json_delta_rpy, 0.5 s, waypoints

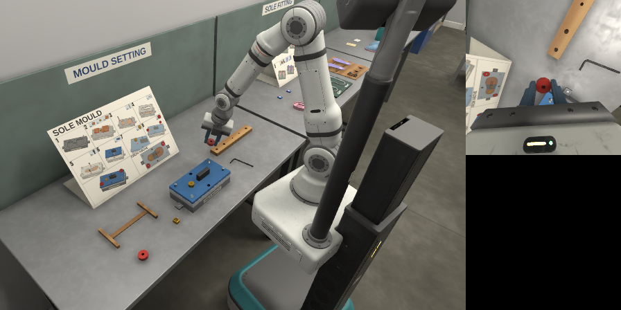R 470 141 114, 26 9 -96, -67 -70 -25, 30. Base. Camera -323 750 885, 56 -52 -64, -64 -77 6

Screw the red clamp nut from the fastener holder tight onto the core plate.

{"arm": {"position": {"x": -41.6, "y": 38.8, "z": 1.7}, "rotation": {"roll": -5.8, "pitch": 12.4, "yaw": 36.4}, "grip": 0.00}, "base": {"forward": 0.1, "left": 0.0, "turn_left": 0.0}}
